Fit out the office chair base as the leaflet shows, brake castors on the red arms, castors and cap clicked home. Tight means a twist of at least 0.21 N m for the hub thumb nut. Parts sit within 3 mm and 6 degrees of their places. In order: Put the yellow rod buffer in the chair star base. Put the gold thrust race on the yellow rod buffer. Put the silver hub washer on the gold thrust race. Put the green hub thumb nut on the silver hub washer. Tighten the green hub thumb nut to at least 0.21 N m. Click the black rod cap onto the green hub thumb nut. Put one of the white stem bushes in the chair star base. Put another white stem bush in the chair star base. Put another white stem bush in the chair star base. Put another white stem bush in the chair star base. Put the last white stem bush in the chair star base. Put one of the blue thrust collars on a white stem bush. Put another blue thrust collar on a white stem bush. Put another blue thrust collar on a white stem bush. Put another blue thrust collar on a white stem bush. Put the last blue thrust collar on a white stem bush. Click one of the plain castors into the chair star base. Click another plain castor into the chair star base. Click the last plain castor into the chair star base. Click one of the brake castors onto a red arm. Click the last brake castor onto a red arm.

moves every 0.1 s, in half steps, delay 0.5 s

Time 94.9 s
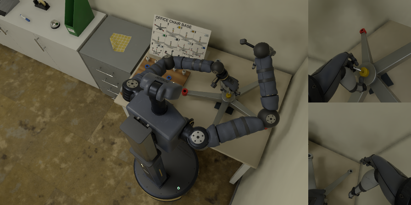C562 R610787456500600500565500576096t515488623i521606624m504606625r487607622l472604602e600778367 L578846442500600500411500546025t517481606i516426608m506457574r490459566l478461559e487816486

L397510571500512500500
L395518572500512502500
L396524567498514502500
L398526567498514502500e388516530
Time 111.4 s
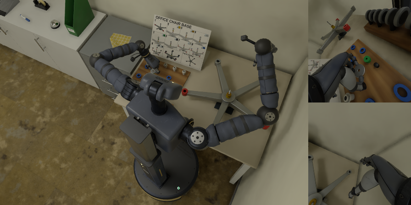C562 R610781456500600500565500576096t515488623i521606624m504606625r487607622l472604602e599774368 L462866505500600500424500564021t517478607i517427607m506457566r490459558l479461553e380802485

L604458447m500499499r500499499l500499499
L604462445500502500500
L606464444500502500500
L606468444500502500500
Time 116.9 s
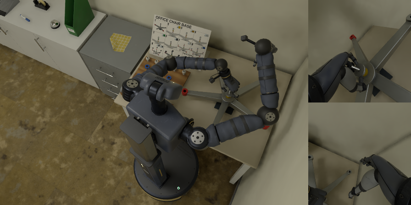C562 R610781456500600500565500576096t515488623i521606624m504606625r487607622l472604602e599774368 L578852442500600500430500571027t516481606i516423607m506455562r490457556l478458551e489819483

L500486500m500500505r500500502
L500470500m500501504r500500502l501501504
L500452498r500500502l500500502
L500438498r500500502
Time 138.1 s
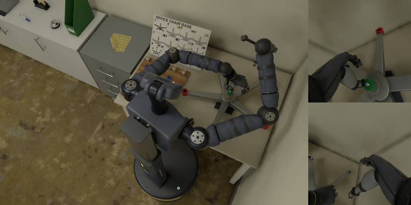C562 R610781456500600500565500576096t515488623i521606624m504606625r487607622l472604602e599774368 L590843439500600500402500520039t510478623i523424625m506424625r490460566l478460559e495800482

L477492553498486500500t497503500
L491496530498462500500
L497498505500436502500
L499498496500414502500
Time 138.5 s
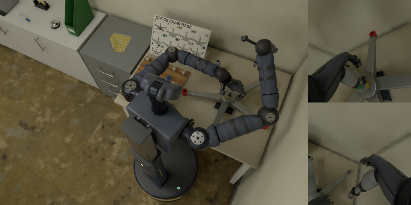C562 R610781455500600500565500576096t515488623i521606624m504606625r487607622l472604602e599774368 L580843434500600500402500520040t518479624i523424625m506424625r490460566l478460559e491799486

L501500496500408500500e547480459
L502500500502414500500
L500498500502438500500
L500500498
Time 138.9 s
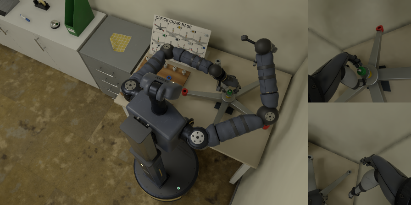C562 R610781456500600500565500576096t515488623i521606624m504606625r487607622l472604602e599774368 L577842441500600499400500495042t515482624i523424625m506424625r490460566l478460559e488798489

L500500500500492500500
hold
hold
Lt500492500i500508500m500508500
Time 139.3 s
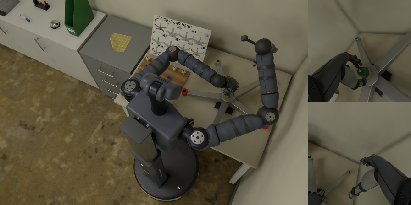C562 R610781456500600500565500576096t515488623i521606624m504606625r487607622l472604602e599774368 L577842441500600499420500440042t515482624i523424625m506424625r490460566l478460559e496795481

Lt500488500i500512500m500512500
Lt500489500i500512500m500512500
Lt500490500i500513500m500512500
Lt500496499i499504499m500503499
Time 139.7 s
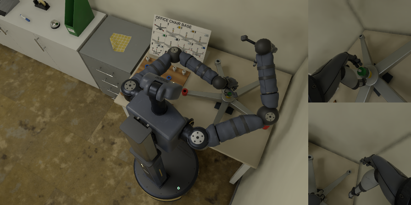C562 R610781456500600500565500576096t515488623i521606624m504606625r487607622l472604602e599774368 L577842441501600499422500437042t515482624i523424625m506424625r490460566l478460559e497795480

Lt502479493i498511496m499509495r500499498l501500498
Lt504465484i497518492m499515491r500500497
Lt505461481i497521491m499518490l501500497
L500498500500510500500t505461481i496523491m499520491r500500497
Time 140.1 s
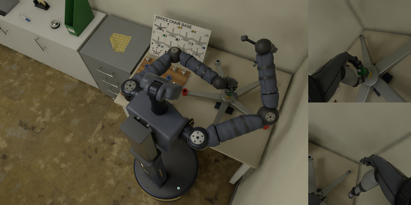C562 R610781456500600500565500576096t515488623i521606624m504606625r487607622l472604602e599774368 L577842441501600500422500437023t515473625i524434627m507435626r490460566l478460559e497795480

L500498500500528500500i496523491r500500497l501500498
L500498500500548500500r500500497l500500498
L498498500500562500500r500500497l500500498e466502535
L498498500500570500500
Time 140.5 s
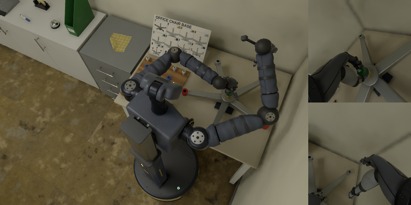C562 R610781456500600500565500576096t515488623i521606624m504606625r487607622l472604602e599774368 L577842441500600500422500438020t515470624i525435626m506436625r490460563l479460557e497795480

L500498500500574500500r500499497l500499498
L500498500500574500500
L498498500500574500500
L498498500500576500500t504462481r499499499l500499498
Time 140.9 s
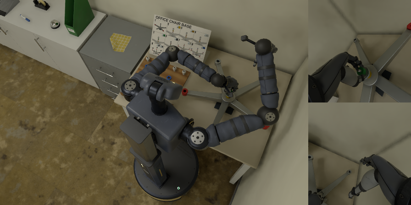C562 R610781456500600500565500576096t515488623i521606624m504606625r487607622l472604602e599774368 L577842441500600500406500465019t516470624i525435625m505437625r490460560l479460555e492796485

L498498500500576500500
L498498500500574500500
L498498500500574500500i495523491r500499499
L498498500500576500500e528512475
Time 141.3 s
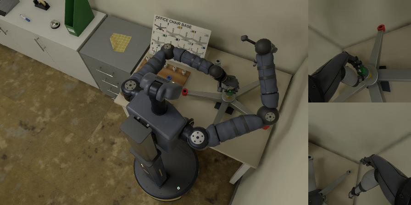C562 R610781456500600500565500576096t515488623i521606624m504606625r487607622l472604602e599774368 L577842441500600500402500518019t516470624i525435625m505437625r491459557l479459553e486799490

L498498500500576500500
L498498500500570500500e538496463
L498498498500562500500e538480463
L498498498502544500500e526474473
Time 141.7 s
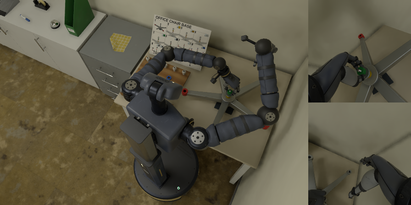C562 R610781456500600500565500576096t515488623i521606624m504606625r487607622l472604602e599774368 L577842441500600500430500571019t516470624i524435626m505437625r490458556l478459551e488804488

L498498500502522500500
L496498501500506500500
Lt503463482r500499500
hold
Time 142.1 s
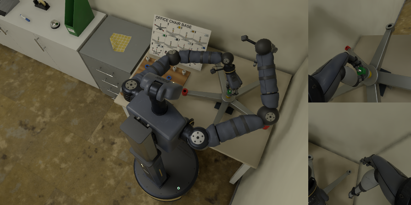C562 R610781456500600500565500576096t515488623i521606624m504606625r487607622l472604602e599774368 L577842441499600499466500594019t516470624i523434626m504437625r490458556l478459551e496803481

Lt501480493i499513496m501510496
Lt501500500i500500501m500501500r500501500
Lt501501500i500498500m500499500
Lt501502500i499497500m500498500
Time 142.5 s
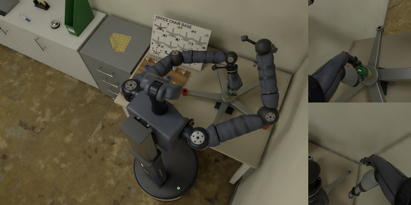C562 R610781456500600500565500576096t515488623i521606624m504606625r487607622l472604602e599774368 L577842441500600499476501597019t515470624i523434626m504437625r490458556l478459551e498801479

L498500500t500503499i499497499m500497499
Lt500506500i500495500m500494500r500501502l500501501
Li501496499m501494499r500503503l500502505
Lt500503501i501499500m502496500r500501506l500501504
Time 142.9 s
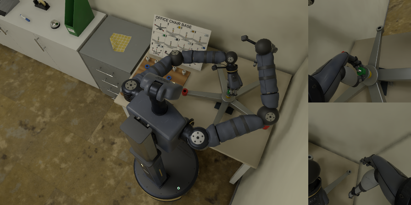C562 R610781456500600500565500576096t515488623i521606624m504606625r487607622l472604602e599774368 L577842441500600499476501597023t515472624i523433626m504435626r490458556l478459551e498801479

L500500502502486500500m502499500e490490512
L500500502502462500500r500500503l501500502
L498500500500438500500i500501500m501501500r500500502e454480547
L496500499500420498500r500500502l500500502
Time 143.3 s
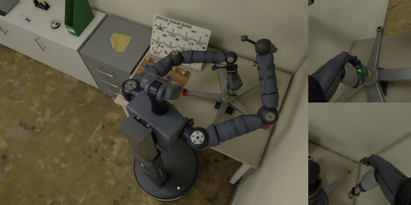C562 R610781456500600500565500576096t515488623i521606624m504606625r487607622l472604602e599774368 L577842441500600500475500597033t515477624i523428626m504430625r490459558l478460552e498801479

L498498500500412498500r500500502l500500502
L500498498498414498500r500500502
L500500498498418500500r500500502l500500502
L500500498498422500500
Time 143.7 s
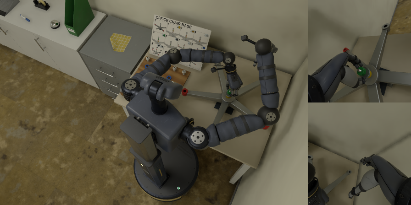C562 R610781456500600500565500576096t515488623i521606624m504606625r487607622l472604602e599774368 L577842441499600500452499588034t515478625i523429626m506429625r490460563l479460556e493799484

L500500498500422500500e509486492
L500500498500418500500l501501501e520526488
L502500500500408500500
L502498500500404500500
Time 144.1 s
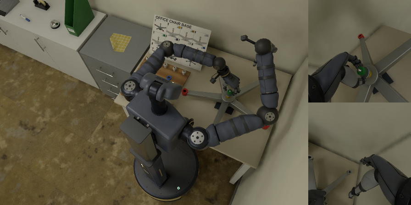C562 R610781456500600500565500576096t515488623i521606624m504606625r487607622l472604602e599774368 L577842441500600500410500544034t515478625i523429626m507429625r490460565l478460558e486789490

L502496498500410500500
L500498498500426500500e544522460
L500500500500458500500
hold
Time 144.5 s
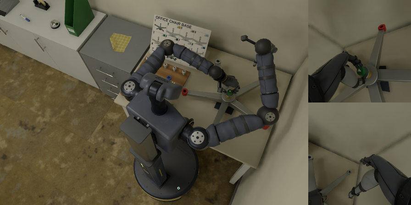C562 R610781456500600500565500576096t515488623i521606624m504606625r487607622l472604602e599774368 L577843441500600500401500485034t515478625i523429626m507429625r490460566l479461560e489788487

hold
hold
hold
Lt500498500i500502500m500501500
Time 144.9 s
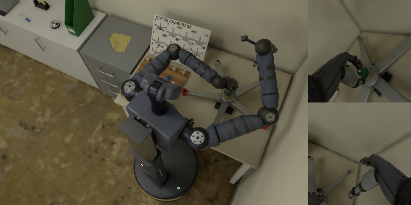C562 R610781455500600500565500576096t515488623i521606624m504606625r487607622l472604602e599774368 L577842440501600499421500439034t515478625i523429626m507429625r490460566l479461560e497790480

Lt500490500i500510500m500509500
Lt500487500i500513500m500512500
Lt500488500i500511500m500512500
Lt501490497i499504498m500501498r500500499l500500499
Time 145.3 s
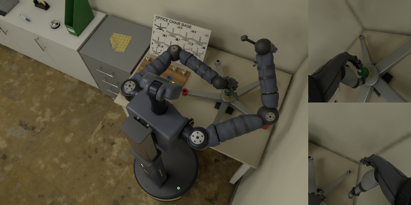C562 R610781456500600500565500576096t515488623i521606624m504606625r487607622l472604602e599774368 L577842441500600500422500438034t515478625i523429626m507429625r490460566l479461560e497790480

Lt503474489i498511494m499508494r500500497l500500498
Lt505461480i497518491m499515490l501500497
L500500500500510500500t504470487i498515494m499512494r500500497
L500498500500524500500t504473489m499511495r500500497l501499497
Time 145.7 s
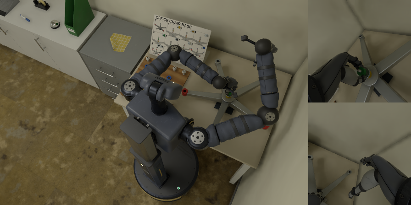C562 R610781456500600500565500576096t515488623i521606624m504606625r487607622l472604602e599774368 L577842441500600500422500438022t515473626i524435627m507436627r490460566l479461560e497790480

L500498500500542500500t505470487i497517494m499512494r500500497
L500498500500558500500t504474490i497515495m500510496r500500497l500500498
L500498500500564500500r500500497l500500498
L500498500500566500500l500500498
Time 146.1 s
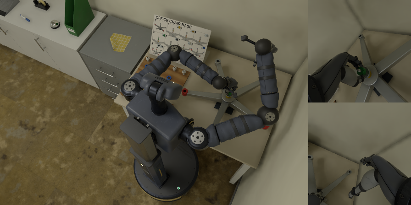C562 R610781456500600500565500576096t515488623i521606624m504606625r487607622l472604602e599774368 L577842441500600500420500440020t514470624i524435625m507436624r490460563l479461557e496791481

Re500502500 L500498500500566500500e472508523
L500498498500566500500r499499498l500499498
L500498498500562498500
L498498498500554498500
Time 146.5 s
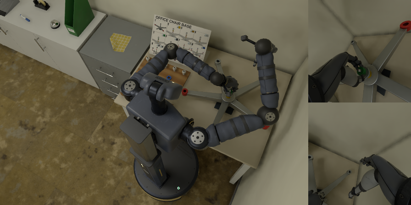C562 R610781456500600500565500576096t515488623i521606624m504606625r487607622l472604602e599774368 L577842441500600500402500480020t516470624i523434625m506436624r491460559l479460554e491793486

L500498498500536500500t502472488i498517494m499511495r500499499l500499499
L500498498500516500500t502474490i498516495m499510496r500498499
hold
L498498498500502500500t503470487i498518494m500512495
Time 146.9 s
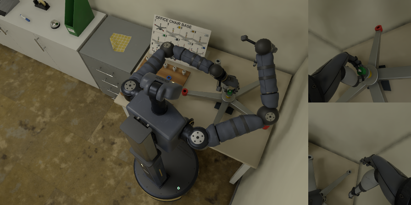C562 R610781456500600500565500576096t515488623i521606624m504606625r487607622l472604602e599774368 L577842441500600500403500525020t516470624i523434625m506436624r490459557l479459552e486795490

Lt502474490i498516495m500510496r500499499
Lt502472488i498517494m500511495
Lt503469487i498519494m500512495
L500498498500512500500t502474490i498516495m500510496
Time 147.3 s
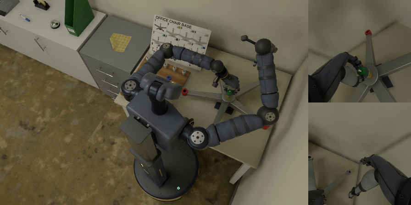C562 R610781456500600500565500576096t515488623i521606624m504606625r487607622l472604602e599774368 L577842441500600500407500536020t515470624i523434625m505436624r490458556l478459551e486797491

L500498498500530500500t503470488i498518494m500512495
L498498498500550500500t504466485i497520493m500514494
L498498500500566502500t504468486i497519493m500513494
L500498500500576502500t504467485i497520493m500514494
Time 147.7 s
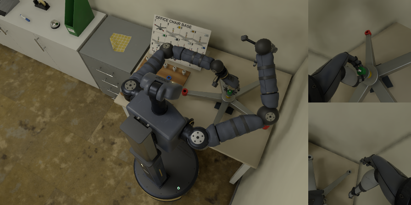C562 R610781456500600500565500576096t515488623i521606624m504606625r487607622l472604602e599774368 L577842441500600500407500537020t515470624i524434625m505436624r490457556l478459551e486797491

L498498498500578500500t505463482i497522491m500516492
L498498498500572498500t503470488i498518494m500512495l500499500e542498462
L498498498500564500500t503472489i498517494m500511495e538474463
L496496499502544500500t504468486i498519493m500513494
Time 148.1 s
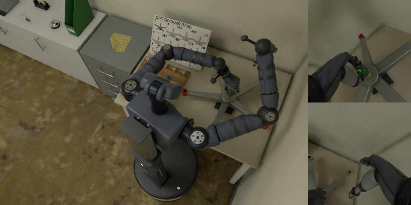C562 R610781456500600500565500576096t515488623i521606624m504606625r487607622l472604602e599774368 L577842441500600500424500565020t515470624i523434625m506436624r490457556l478459551e488802489

L496496499502520500500t505465483i498521492m500515493
Lt505463482i497522492e504494497
hold
hold
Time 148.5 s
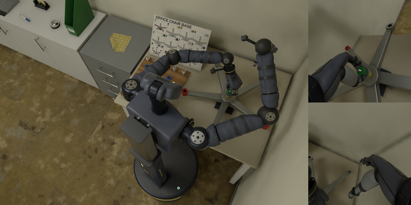C562 R610781456500600500565500576096t515488623i521606624m504606625r487607622l472604602e599774368 L578842441500600499467501594020t514470624i523435625m506436624r490457555l478458551e496802481

Lt505465484i498521492
Lt502482494i499510497m500507497
Lt501500500i500499500m500499500
Lt500501500i499498500m500498500
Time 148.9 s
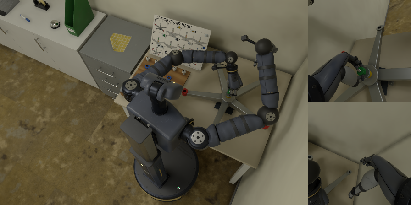C562 R610781456500600500565500576096t515488623i521606624m504606625r487607622l472604602e599774368 L578842441500600499475500597020t514470624i523435625m506436624r490457555l478458551e498800479

Lt500502500i500497500m500497500
Lt500502500i500496500m500497500
Lt501505500m500495500r500502502l500502502
Lr500501503l500501502
Lt501503500m500498500r500502507l501502505
L500502502500484500500i501500500l501501503e488488514
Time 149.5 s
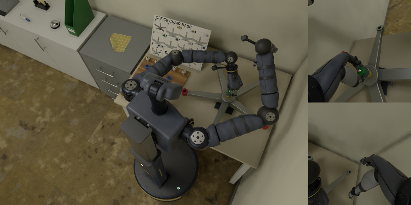C562 R610781456500600500565500576096t515488623i521606624m504606625r487607622l472604602e599774368 L577842441500600500475500597025t514473624i523433625m506434625r490457555l478458551e498800479

L500500502500460500500l501501505
L498500502500436500500r500500502l500501504
L498500500500418500500m500500501r500500502e449464546
L498498498500412500500r500500502
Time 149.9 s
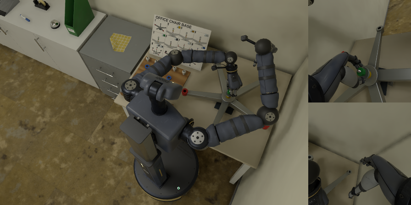C562 R610781456500600500565500576096t515488623i521606624m504606625r487607622l472604602e599774368 L577842441500600500475500597033t514477624i523429626m506429625r490458558l478459552e498800479

L500498498500416498500r500500502
L500500498500422498500r500500502l501500501
L500500498498424500500e497446494
L500498498498424500500e505482493
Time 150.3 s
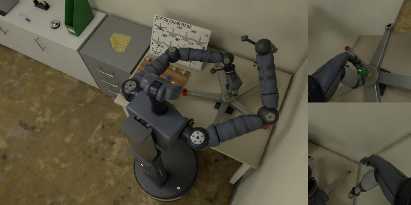C562 R610781456500600500565500576096t515488623i521606624m504606625r487607622l472604602e599775368 L577842441499600500444499583034t515478624i524429626m506429625r490460563l478461558e490795487

L500500498500422500500e517520491
L502500500500412500500
L502498500500404500500
L502498498500410500500e547502457
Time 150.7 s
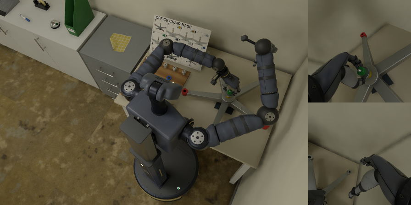C562 R610781456500600500565500576096t515488623i521606624m504606625r487607622l472604602e599774368 L577842441500600501407500537034t515478624i524429626m506429626r490460566l479461559e486783489

L502498498502424500500e544532462
L500500500500454500500
hold
hold
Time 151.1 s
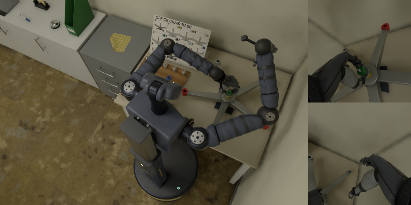C562 R610781456500600500565500576096t515488623i521606624m504606625r487607622l472604602e599774368 L577842441500600500403500478034t515478624i524429626m506429626r490460566l479461560e491784485

hold
hold
hold
Lt500492500i500509500m500509500
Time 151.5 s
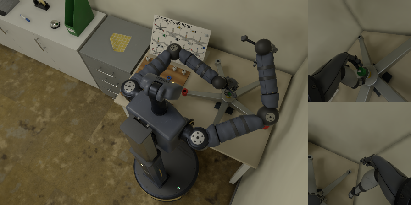C562 R610781456500600500565500576096t515488623i521606624m504606625r487607622l472604602e599774368 L577842441501600499422500438034t515478624i524429626m506429626r490460566l479461560e497788480

Lt500488500i500513500m500513500
Lt500489500i500512499m500513499
Lt501494499i499505498m500504498
Lt502478492i497511495m499510494r500500498l500500498
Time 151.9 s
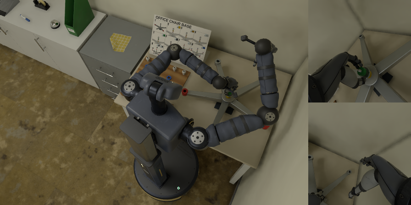C562 R610781456500600500565500576096t515488623i521606624m504606625r487607622l472604602e599774368 L577842441500600500422500438034t515478624i524429626m506429626r490460566l479461560e497788480

Lt504464483i496518492m499517490r500500497l500500497
L498500498500508500500t504466484l501500497
L500500500500524500500t504466485i496521493m500518492r500500497l501500497
L500498500500542500500t504465484m500519491r500500497
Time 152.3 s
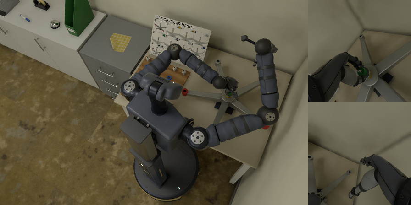C562 R610781456500600500565500576096t515488623i521606624m504606625r487607622l472604602e599774368 L577842441500600500422500438022t515473625i525436627m506436627r490460566l479461560e497788480

L498498500500556500500t504461481i496523491m499520490l500500498
L500500498500564500500r500500497l500500498
L500500498500566500500l500500498
L498498500500566500500r500499497l500499498
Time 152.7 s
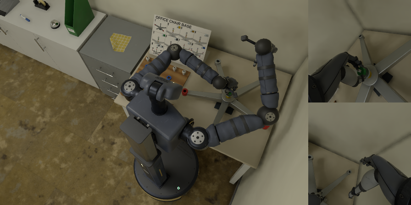C562 R610781456500600500565500576096t515488623i521606624m504606625r487607622l472604602e599774368 L577842441500600500419500441020t515471624i525435625m506436625r490460563l479461557e496788481

L498498500500568500500e479514518
L498498500500564500500
L498498498500556500500t499462482i497525491m502518491r499499498l500499499
L498498498500540500500
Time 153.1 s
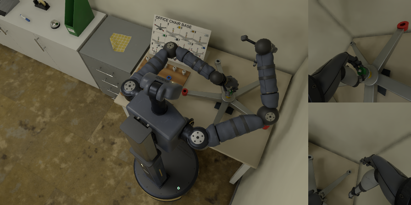C562 R610781456500600500565500576096t515488623i521606624m504606625r487607622l472604602e599774368 L577842441500600500402500479019t517470624i524435626m503438625r491460560l479461554e489791488

Lt496462482i497525490l500499499
L497498494500506500500
Lt494462481r500498499l500499499
hold
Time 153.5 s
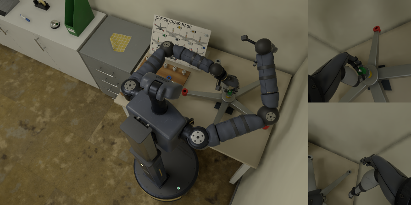C562 R610781456500600500565500576096t515488623i521606624m504606625r487607622l472604602e599774368 L577842441500600500403500524018t520470624i523434626m503439625r491459558l479460553e486794490

L497498494500510502500
L497498496500528502500
L497500496500546502500
L497500496500560500500t493462482i493523491
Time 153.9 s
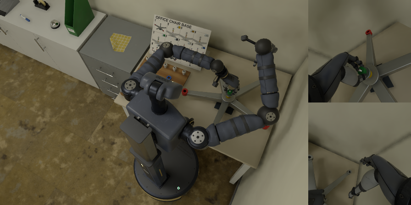C562 R610781456500600500565500576096t515488623i521606624m504606625r487607622l472604602e599774368 L578842441501600500407501536018t521470624i527436626m504439625r490458556l478459551e485796491

L495498497500564500500
L495498497500560502500
L495498495500546502500t491463481i496526489
L495498495
